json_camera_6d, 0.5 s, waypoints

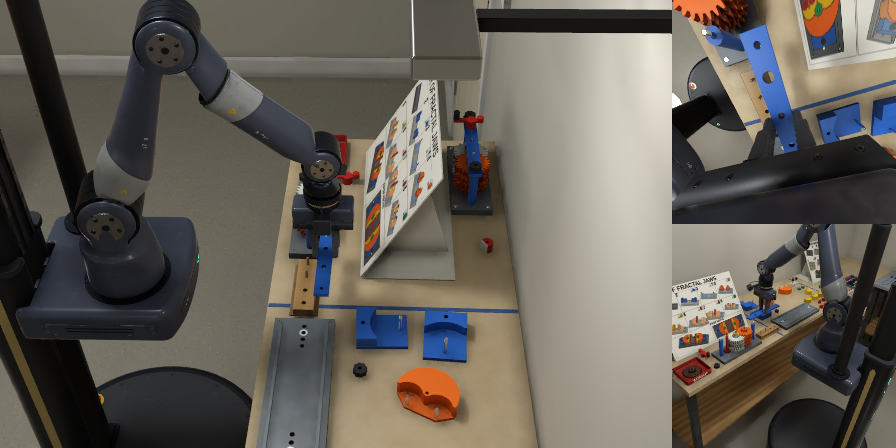R -20 50 1603, 3 75 66, 100 2 -7, 27. Base. Camera 2022, -2 -75 -67
{"arm": {"position": [-0.020, 0.050, 1.603], "rotation": [0.065, -0.663, 0.746, 0.998, 0.022, -0.067], "gripper": 0.027}, "base": [0.000, 0.000, 0.000]}

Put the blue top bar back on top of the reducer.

{"arm": {"position": [-0.045, -0.116, 1.716], "rotation": [0.056, -0.669, 0.741, 0.998, 0.024, -0.054], "gripper": 0.017}, "base": [0.000, 0.000, 0.000]}
